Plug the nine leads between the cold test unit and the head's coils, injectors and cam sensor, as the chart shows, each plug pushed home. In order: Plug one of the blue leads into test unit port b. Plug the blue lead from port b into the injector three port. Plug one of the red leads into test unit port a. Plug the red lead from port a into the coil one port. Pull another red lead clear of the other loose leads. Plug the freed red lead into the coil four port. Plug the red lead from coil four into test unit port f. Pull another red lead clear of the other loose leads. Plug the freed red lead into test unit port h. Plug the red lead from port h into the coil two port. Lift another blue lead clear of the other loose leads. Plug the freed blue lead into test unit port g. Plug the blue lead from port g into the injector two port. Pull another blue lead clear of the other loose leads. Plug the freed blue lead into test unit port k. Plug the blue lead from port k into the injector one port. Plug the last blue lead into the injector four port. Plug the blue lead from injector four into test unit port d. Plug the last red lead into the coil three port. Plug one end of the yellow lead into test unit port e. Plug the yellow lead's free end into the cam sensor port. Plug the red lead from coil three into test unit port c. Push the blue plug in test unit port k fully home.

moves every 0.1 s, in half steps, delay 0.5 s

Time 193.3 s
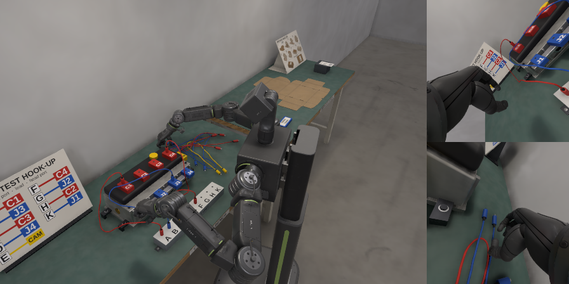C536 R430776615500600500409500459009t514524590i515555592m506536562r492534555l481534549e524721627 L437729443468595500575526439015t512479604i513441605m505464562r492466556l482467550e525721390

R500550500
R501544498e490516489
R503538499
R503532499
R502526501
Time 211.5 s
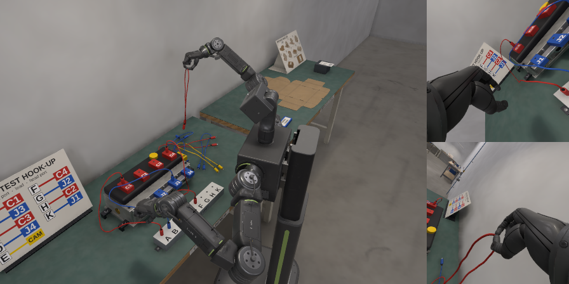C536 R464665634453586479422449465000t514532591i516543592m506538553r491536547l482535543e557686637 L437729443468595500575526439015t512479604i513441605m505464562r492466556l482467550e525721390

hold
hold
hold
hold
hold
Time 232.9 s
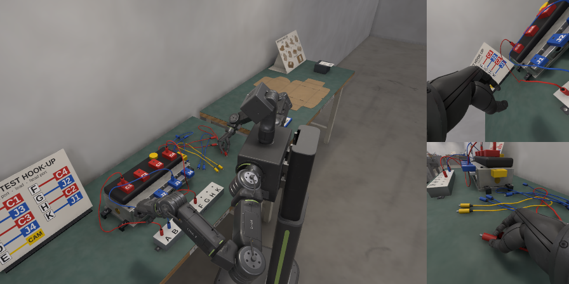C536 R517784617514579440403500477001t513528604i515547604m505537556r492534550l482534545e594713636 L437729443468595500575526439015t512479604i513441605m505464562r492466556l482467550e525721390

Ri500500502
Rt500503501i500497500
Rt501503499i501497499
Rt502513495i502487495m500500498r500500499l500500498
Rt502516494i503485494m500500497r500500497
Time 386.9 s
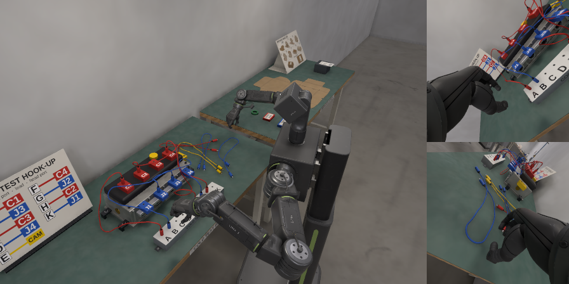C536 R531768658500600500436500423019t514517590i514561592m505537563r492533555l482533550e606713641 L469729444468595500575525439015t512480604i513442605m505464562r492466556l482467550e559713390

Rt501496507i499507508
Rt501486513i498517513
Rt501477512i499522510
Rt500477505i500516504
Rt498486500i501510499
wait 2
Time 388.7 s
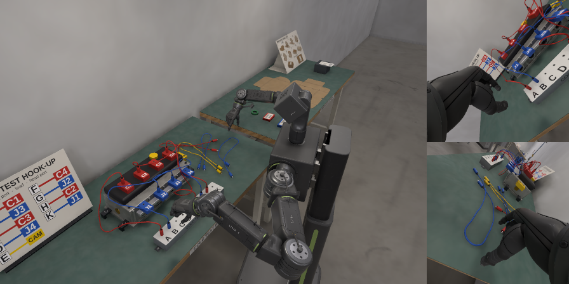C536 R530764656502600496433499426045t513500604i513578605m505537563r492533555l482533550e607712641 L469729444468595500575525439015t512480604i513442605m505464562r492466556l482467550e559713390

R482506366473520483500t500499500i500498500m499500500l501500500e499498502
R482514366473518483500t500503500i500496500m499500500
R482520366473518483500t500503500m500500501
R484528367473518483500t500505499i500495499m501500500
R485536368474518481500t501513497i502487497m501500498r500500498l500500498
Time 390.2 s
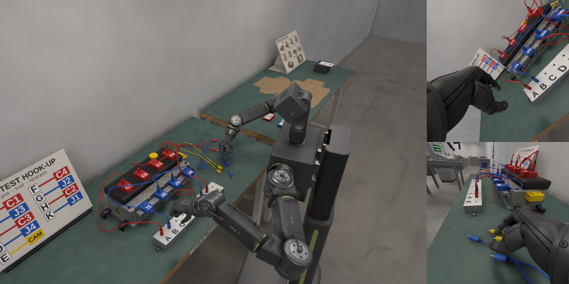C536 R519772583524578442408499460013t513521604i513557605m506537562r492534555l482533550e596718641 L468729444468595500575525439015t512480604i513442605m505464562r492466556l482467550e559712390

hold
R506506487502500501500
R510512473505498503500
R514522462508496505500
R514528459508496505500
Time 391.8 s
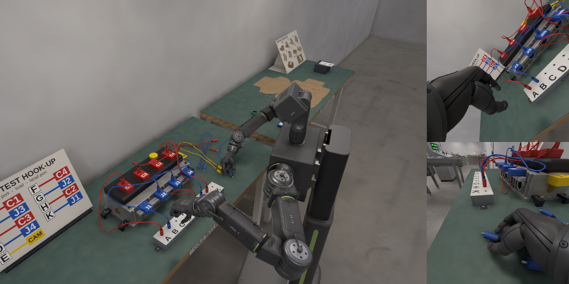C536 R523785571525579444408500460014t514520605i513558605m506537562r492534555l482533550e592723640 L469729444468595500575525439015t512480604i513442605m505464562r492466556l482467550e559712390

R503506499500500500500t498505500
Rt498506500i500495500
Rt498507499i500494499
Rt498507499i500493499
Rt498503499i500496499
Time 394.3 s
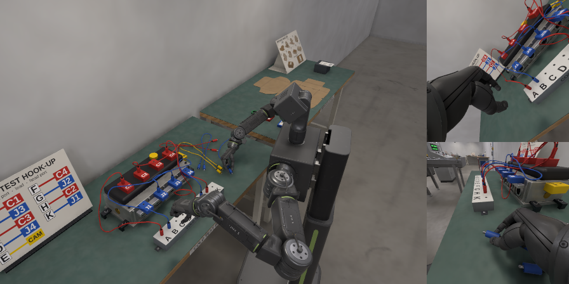C536 R523777571524579444408500460001t514531605i513553606m506538553r491534548l482534543e593718641 L469729444468595500575525439015t512480604i513442605m505464562r492466556l482467550e559713390

Rr500501500
R503500499
hold
hold
hold
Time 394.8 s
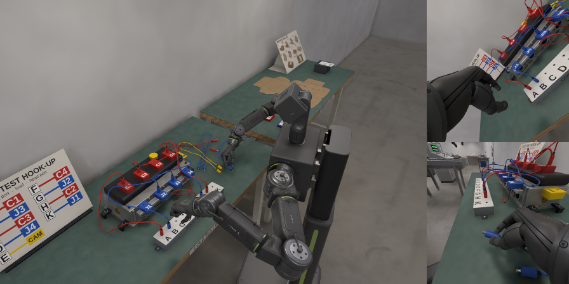C536 R522774571524579443408500460002t514531605i513553606m506538553r492535547l482535543e594717641 L469729444468595500575525439015t512480604i513442605m505464562r492466556l482467550e559713390

hold
R501490498502492508500
R500480496507486516500
R498472492510478525500
R495468485512472531500
R493468481512470533500
R491470476511470535500
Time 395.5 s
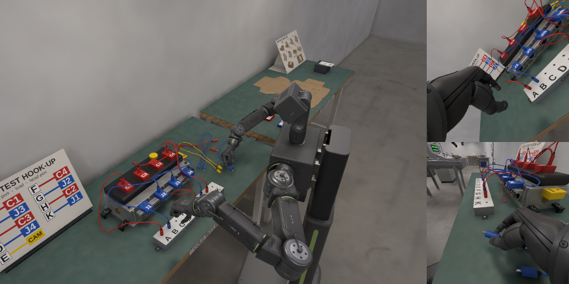C536 R523774571524579444408500460002t514531605i513553606m506538553r492536547l482535543e594717641 L469729444468595500575525439015t512480604i513442605m505464562r492466556l482467550e559713390

R488472474511470535500
R486474470511470535500
R484476469513470536500
R485478467513470536500e467492496
R485480467513470536500
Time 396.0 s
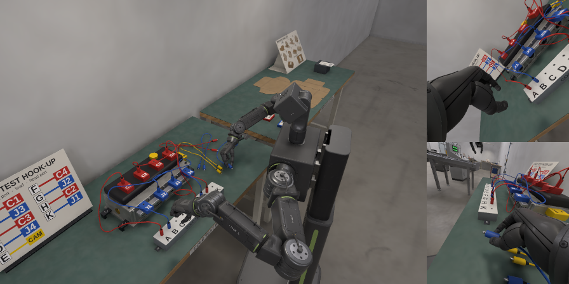C536 R521768569518587453417487445002t514531605i513553606m506538553r492536547l482535543e593717641 L469729444468595500575525439015t512480604i513442605m505464562r492466556l482467550e559713390

R483482466513470536500
R484484464512470538500
R483486463512472538500
R483488463512472538500
R483488463512472538500
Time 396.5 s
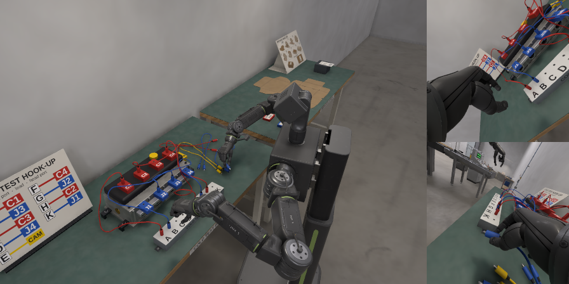C536 R517763562502594465438474426002t514531605i513553606m506538553r492536547l482535543e587716640 L469729444468595500575525439015t512480604i513442605m505464562r492466556l482467550e559713390

R483490466512472538500
R483492466512472538500
R483494466512472538500
R482496465512472538500
R483498466512472538500
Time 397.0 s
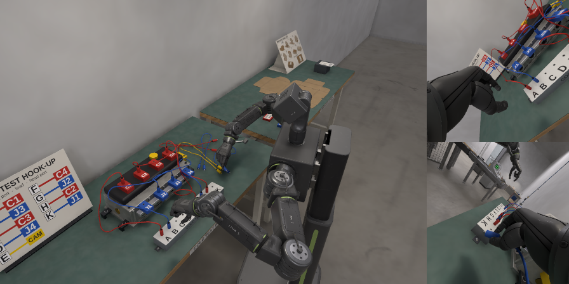C536 R512761555484595472463468413002t514531605i513553606m506538553r492536547l482535543e579717639 L469729444468595500575525439015t512480604i513442605m505464562r492466556l482467550e559713390

R483500466512472538500e466504486
R485502467512474538500
R485502467512474538500
R486506470512474538500t501510497
R486508473512474541500
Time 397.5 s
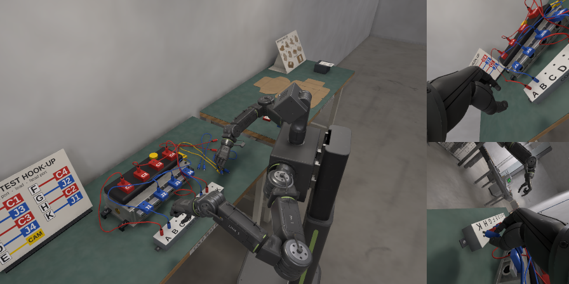C536 R508760549466591475487469406002t514531605i513553606m506538553r492536547l482535543e574718637 L469729444468595500575525439015t512480604i513442605m505464562r492466556l482467550e559713390

R488512474512474541500
R489514476512474541500
R491518480511474540500
R493522484511476540500
R496526488511478535500
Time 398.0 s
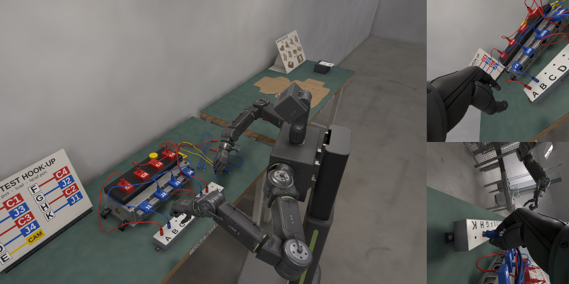C536 R503760542446580474515479403002t515531605i513552606m506538553r492536547l482535543e566720633 L469729444468595500575525439015t512480604i513442605m505464562r492466556l482467550e559712390

R500524493509480531500
R502518497506486520500
hold
R502502501
hold
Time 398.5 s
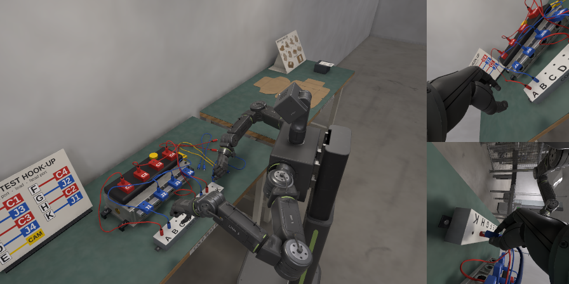C536 R500764537431565469536495407002t515530605i513552606m506538553r492536547l482535543e563725631 L468729444468595500575525439015t512480604i513442605m505464562r492466556l482467550e559712390

hold
hold
hold
hold
R503498502
hold
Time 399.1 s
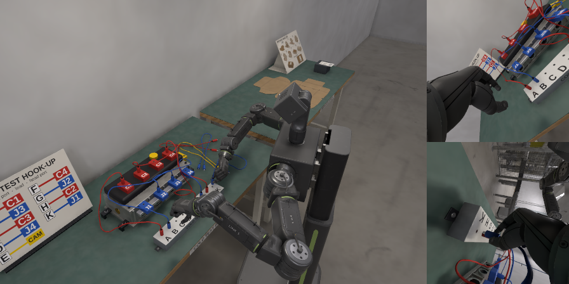C536 R500766537427560467542501409002t515530605i513552606m506538553r492536547l482535543e564726631 L469729444468595500575525439015t512480604i513442605m505464562r492466556l482467550e559712390

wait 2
R502500501
hold
R502500501502500501500
R502502501504500498500
R502506501508500495500
R499508502510500495500
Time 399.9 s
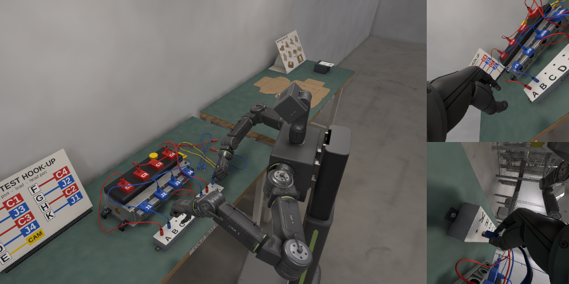C536 R500766537427560467542501409002t515530605i513552606m506538553r492536547l482535543e564726631 L469729444468595500575525439015t512480604i513442605m505464562r492466556l482467550e559712390

R499510502511500493500e481484493
R500508500
R502510501
R503508499
R502508501
R502508501
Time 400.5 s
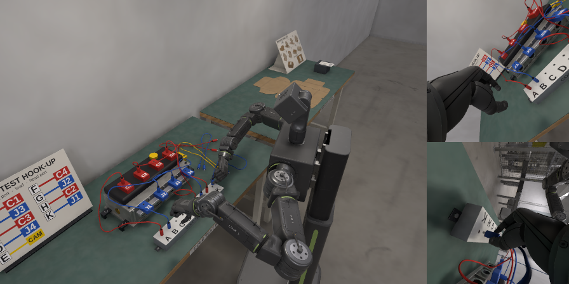C536 R500768537429564470542504409002t515530605i513552606m506538553r492536547l482535543e562725630 L469729444468595500575525439015t512480604i513442605m505464562r492466556l482467550e559713390

R502508501498500499500
R502508501
R502508501t501513495i502486495
Rt502515494i503484494
R502506501t502517493i503482493
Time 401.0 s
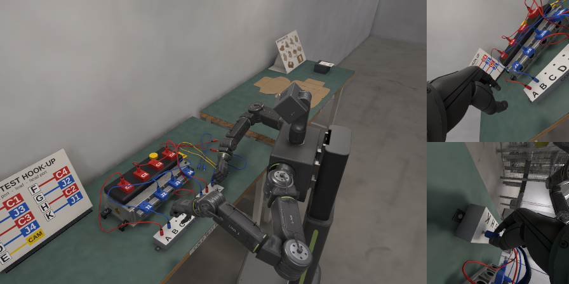C536 R500770537430565471542505409002t515530605i513552606m506538553r492536547l482535543e561725630 L469729444468595500575525439015t512480604i513442605m505464562r492466556l482467550e559713390

Rt503519492i503481492
Rt504521491i504479491
Rt504522490i504478490
Rt504522491
R501506503498500499500t504527487i505473487
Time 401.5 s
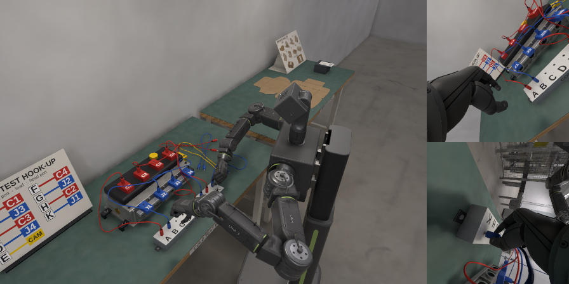C536 R500770537430565470542504409001t513531604i513552605m506538553r492536547l482535543e561726630 L469729444468595500575525439015t512480604i513442605m505464562r492466556l482467550e559713390

R501510503t502529486i504472486
R501512503
R499512502498500499500
R499512502
R496512502
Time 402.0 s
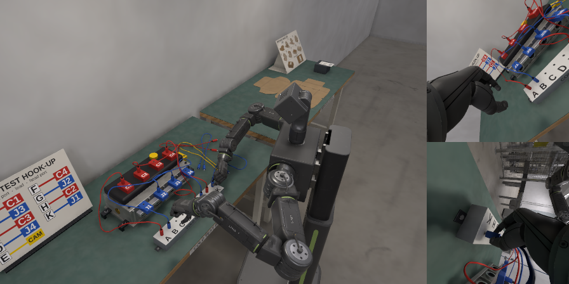C536 R500771537430565470542504409001t514531604i514552605m506538553r492536547l482535543e561726630 L469729444468595500575525439015t512480604i513442605m505464562r492466556l482467550e559713390

R496512502
R498512503
R501512503
R502512504499502497500
R501514506
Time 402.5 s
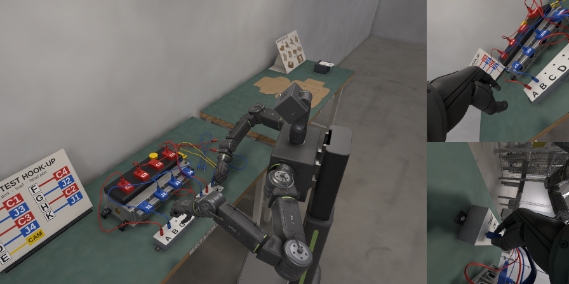C536 R500772537430565469542502409000t510532604i513552605m506538553r492536547l482535543e561727629 L469729444468595500575525439015t512480604i513442605m505464562r492466556l482467550e559713390

R500514507
R497514508500500500500
R496514507
R495514504
R496514502501500498500
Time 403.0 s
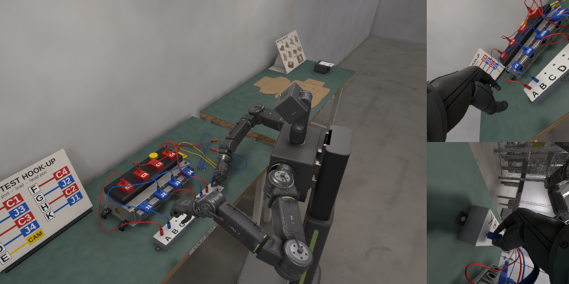C536 R500772537431565469542501409000t508533604i513552605m506538553r492536547l482535543e561727630 L469729444468595500575525439015t512480604i513442605m505464562r492466556l482467550e559713390

hold
hold
hold
R497512508
R497512512
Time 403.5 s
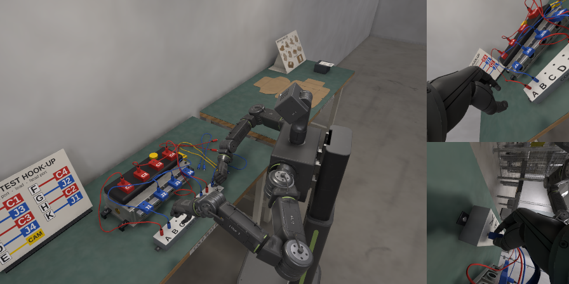C536 R500772537430565468542501409000t506534603i513553606m506538553r492536547l482535543e562728630 L469729444468595500575525439015t512480604i513442605m505464562r492466556l482467550e559713390

R496512514
R494514513
hold
R496514507
R497512508
R497510508
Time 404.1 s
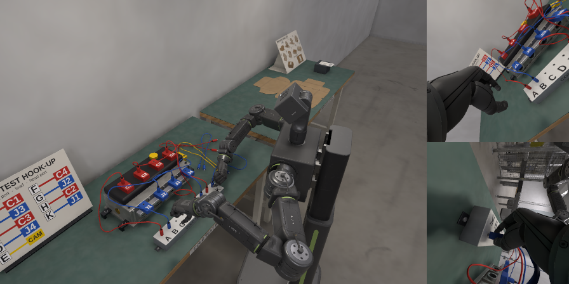C536 R500773537431565468542500409000t506534603i513554606m506538553r492536547l482535543e562728630 L469729444468595500575525439015t512480604i513442605m505464562r492466556l482467550e559713390

R498508511
hold
R495508511
R494510510
R495510508
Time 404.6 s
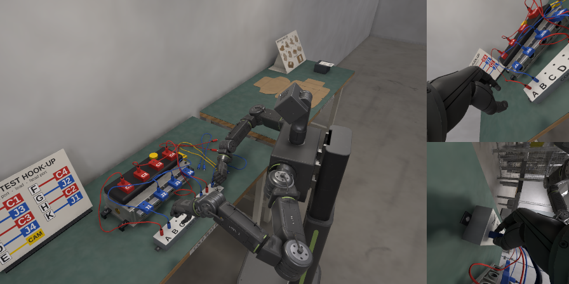C536 R500773538431565468542500409000t508535603i513555606m506538553r492536547l482535543e563729630 L469729444468595500575525439015t512480604i513442605m505464562r492466556l482467550e559713390

hold
hold
hold
R501506503t507521489i505470487m500500501l500500501
R503504499500500500500t506507496i503482494m500498503r500498502l501499502
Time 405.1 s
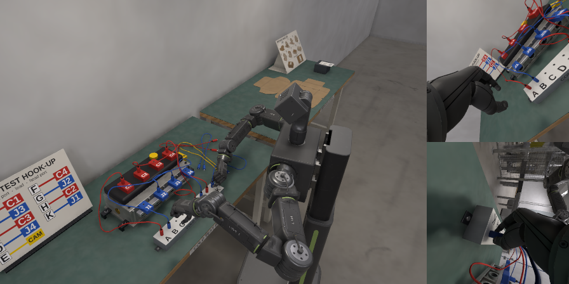C536 R500773538431565468542500409000t508536603i513556606m506538553r492536547l482535543e563729630 L469729444468595500575525439015t512480604i513442605m505464562r492466556l482467550e559713390

R505502496t505491501i501497499m500499505r500498506l501499504
R507500493t505486501i500503499m500499505r500499505l501498506
Rt504486501r500500503l500499505
R507496497t501491501i499504500r500500502
R514486504t500497500i500502500m499500502
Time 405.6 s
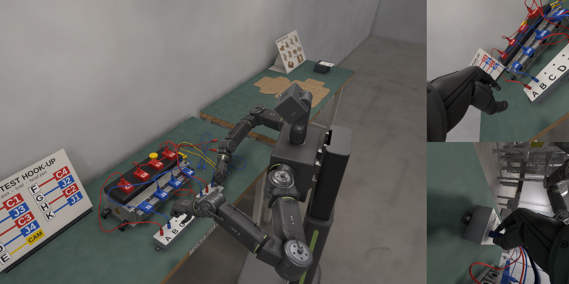C536 R500773538431565468542500409000t508535603i513555606m506537554r492535548l482535543e563729630 L469729444468595500575525439015t512480604i513442605m505464562r492466556l482467550e559713390

R527474510r500500502l500500501
R535464515i500499500m500500502
R538458519m500500502r500500502e530472521
R536450518e530468521
R529440514m500500502e525462520
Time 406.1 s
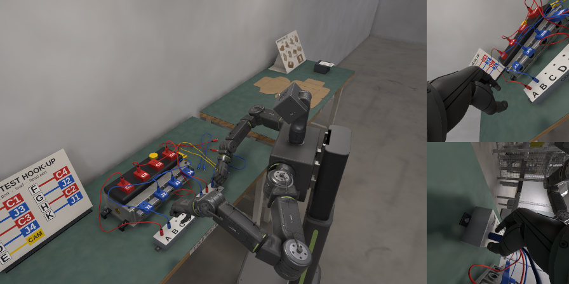C536 R500773537431565468542500409015t513520604i513559605m506536559r492534553l482533549e562729630 L468729444468595500575525439015t512480604i513442605m505464562r492466556l482467550e559713390

R516424508
R506412501
R501416498
R499432497
R501458498
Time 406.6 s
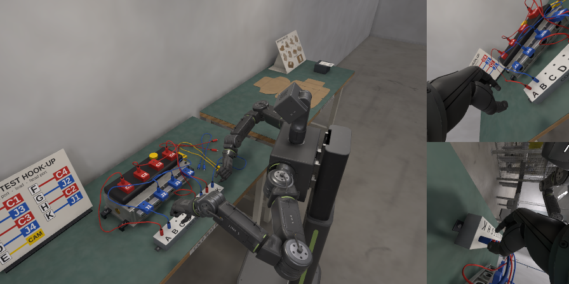C536 R507764540431565468542500409014t513520604i513558605m505536562r492534556l482533550e569723634 L469729444468595500575525439015t512480604i513442605m505464562r492466556l482467550e559712390

hold
hold
R502498501
hold
hold
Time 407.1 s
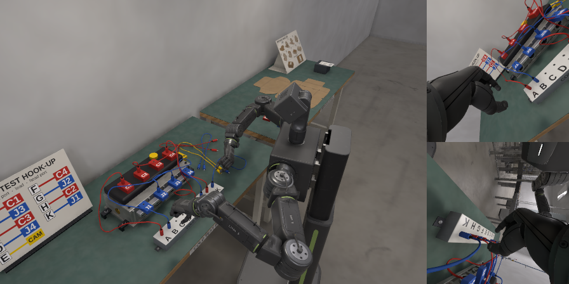C536 R508750541431565468542500409014t513520604i513558605m505536563r492534556l482533550e569716635 L468729444468595500575525439015t512480604i513442605m505464562r492466556l482467550e559713390

B503503500
B512511500
B524522500
B533530500
B535532500
B530527501
B519518501
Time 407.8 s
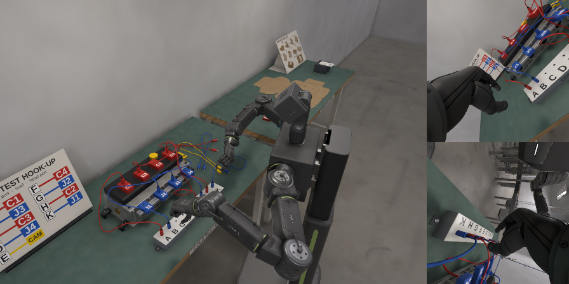C536 R507748540431565468542500409014t513520604i513558605m505536563r492534556l482533550e568715635 L468729444468595500575525439015t512480604i513442605m505464562r492466556l482467550e559713390

hold
hold
hold
hold
hold
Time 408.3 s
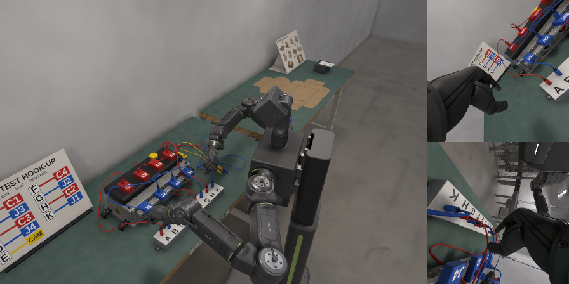C536 R486749532432566468542500409014t513520604i513558605m505536563r492534556l482533550e549716628 L447730436469595500576525439015t512480604i513442605m505464562r492466556l482467550e540712382

hold
hold
hold
hold
hold
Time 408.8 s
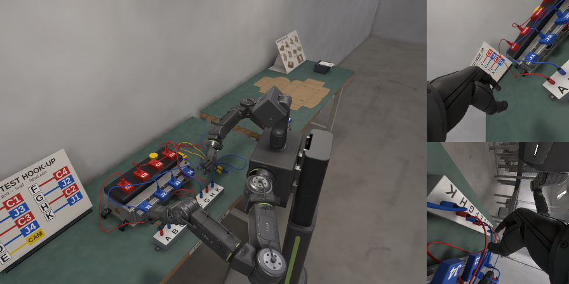C536 R486748532431565468542500409014t513520604i513558605m505536563r492534556l482533550e547715627 L448729435468595500575525439015t512480604i513442605m505464562r492466556l482467550e538713381

hold
hold
hold
R512498519497506489500
R517498537493514477500
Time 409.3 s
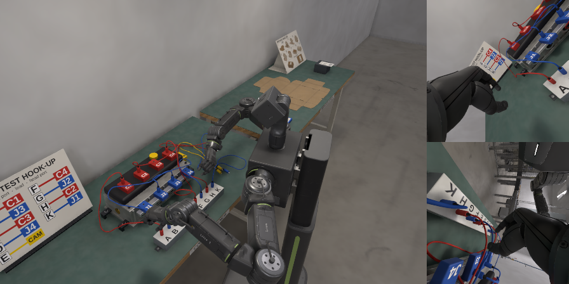C536 R486748532431565468542500409014t513520604i513558605m505536563r492534556l482533550e546715627 L447729435468595500575525439015t512480604i513442605m505464562r492466556l482467550e538713381

R524500555491520466500
R527500562488522462500
R528504565490524459500
R525504565489524458500
R524506564489526458500
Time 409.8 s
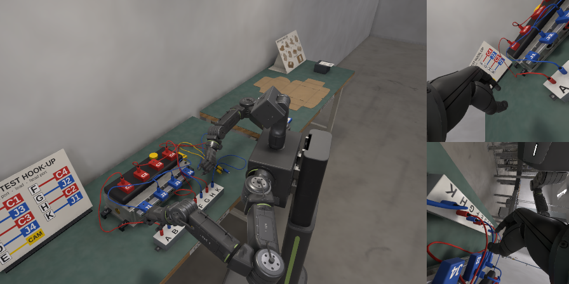C536 R486749533433567469541498409014t513520604i513558605m505536563r492534556l482533550e547715627 L447729435468595500575525439015t512480604i513442605m505464562r492466556l482467550e538713381

R524508564489526458500
R524510564490526459500
R522510563490526459500e547490508
R523512561490526459500
R522514559491526457500
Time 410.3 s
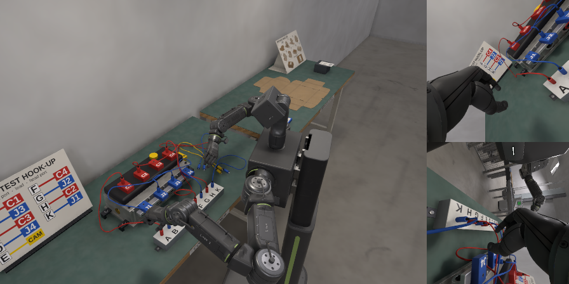C536 R492750546448581472523482404014t513520604i513558605m505536563r492534556l482533550e559715631 L447729435468595500575525439015t512480604i513442605m505464562r492466556l482467550e538713381

R522516559491526457500
R522516559491526457500
R521518558492526460500
R520520555492526460500
R521522553492526460500
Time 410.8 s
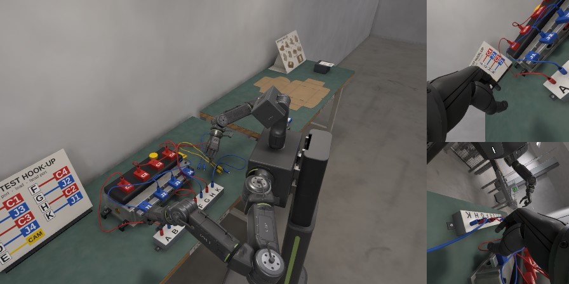C536 R497752560471592473495471404014t513520604i513558605m505536563r492534556l482533550e571714633 L447729435468595500575525439015t512480604i513442605m505464562r492466556l482467550e538712381

R520522550493528458500
R522524549493528458500
R520526548493528458500
R517530544492528460500
R519532542492528460500
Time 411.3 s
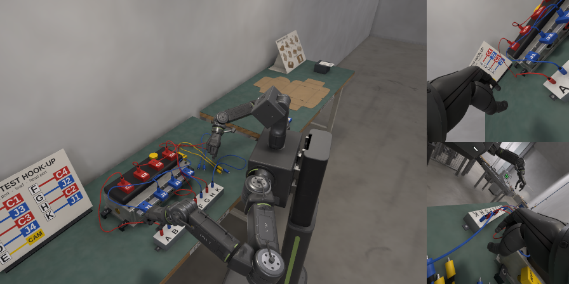C536 R502756570491595471471470409014t513520604i513558605m505536563r492534556l482533550e577714633 L447729435468595500575525439015t512480604i513442605m505464562r492466556l482467550e538712381

R517536537494528461500
R519538533494528461500
R519542526494528461500
R518546521494528461500
R516550512494528461500
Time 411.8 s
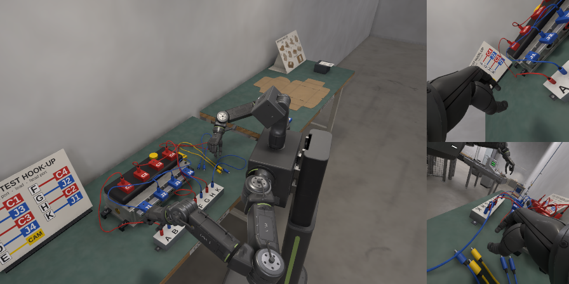C536 R506761580513593464446476419014t513520604i513558605m505536563r492534556l482533550e581714633 L447729435468595500575525439015t512480604i513442605m505464562r492466556l482467550e538712381

R513548506496526465500
R509534501497518475500
hold
R504506498
R503502499
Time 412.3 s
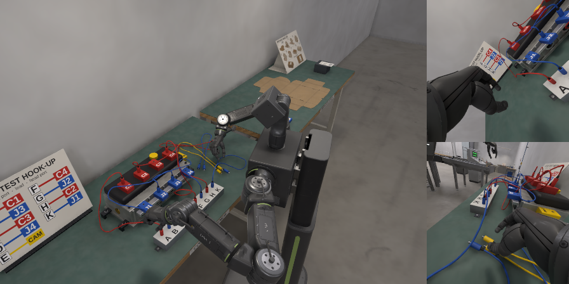C536 R511771585532583454425492434014t513520604i513558605m505536563r492534556l482533550e583716633 L447729435468595500575525439015t512480604i513442605m505464562r492466556l482467550e538712381

hold
hold
R509506489502498501500e497494501
R515514479502494501500
R522526469499490502500
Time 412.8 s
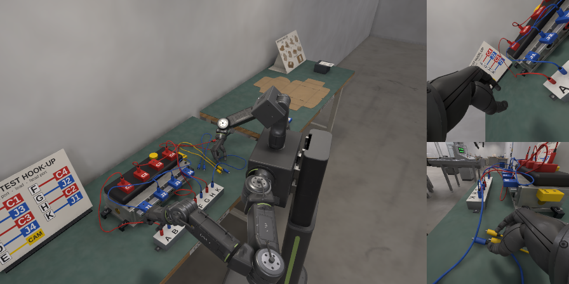C536 R512775585537578450420500441014t513520604i513558605m505536563r492534556l482533550e582717633 L447729435468595500575525439015t512480604i513442605m505464562r492466556l482467550e538712381

R523532467499488502500
R519536474
R514534481
R511532486
R511530490
R509522494
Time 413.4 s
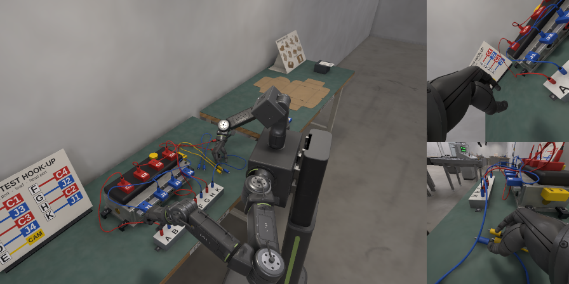C536 R514778582538579452422500438014t513520604i513558605m505536563r492534556l482533550e581717633 L447729435468595500575525439015t512480604i513442605m505464562r492466556l482467550e538712381

hold
Rt500502500i500498500
Rt500504500i500495500
R503506499499500497500
Rt499503500i500495500
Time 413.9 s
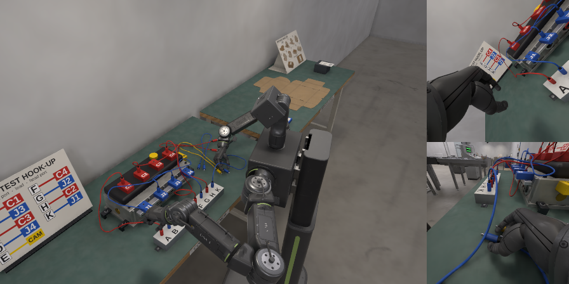C536 R516785578539579453424499436014t513520604i513558605m505536563r492534556l482533550e580720632 L447729435468595500575525439015t512480604i513442605m505464562r492466556l482467550e538712381

Rt499503500i500495500
R504506500i501495500
Rt500503500i501495500
Rt500503500i500497500
Rt500504499i500494498m500500499
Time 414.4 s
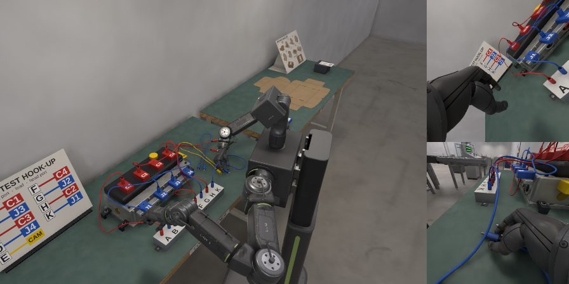C536 R516785578538580453423499436009t513524604i513554605m505536563r492534555l482533550e580720632 L447729435468595500575525439015t512480604i513442605m505464562r492466556l482467550e538712381

Rt501512496i502486494m500500498r500500498l500500498
Rt502520492i504480490m500500497l501500498
Rt502522492i504480491m500500497r500500498l501500498
Rm500500497r500500498l501500498
Rm500500497r500500498
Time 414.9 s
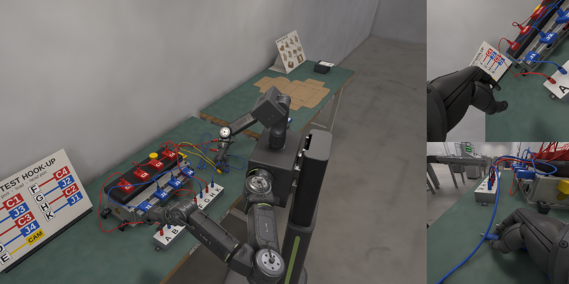C536 R516785578539580453423499436004t513526604i513550606m505536563r492534555l482533550e580720632 L447729435468595500575525439015t512480604i513442605m505464562r492466556l482467550e538712381

Ri504480491r500500498l500500498
Rm500500497r500500498l500500498
hold
Rm500500498r500501498l500500498
R504504500m500500498r500501498
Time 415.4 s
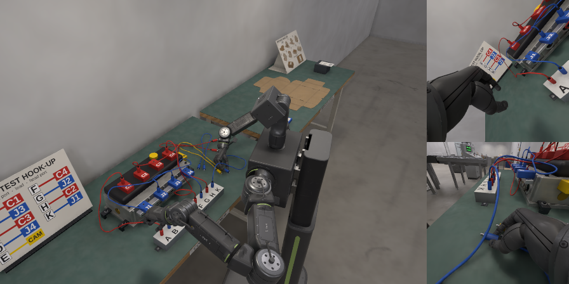C536 R516785578539579453424499435003t513527604i513548605m505536559r492534553l483533548e580720632 L447729435468595500575525439015t512480604i513442605m505464562r492466556l482467550e538712381

R499496506
R494486513
R485472521m500501499r500501498l500501499
R479460527t501514495i502486494
R474452531t501509498i502491497m500501499
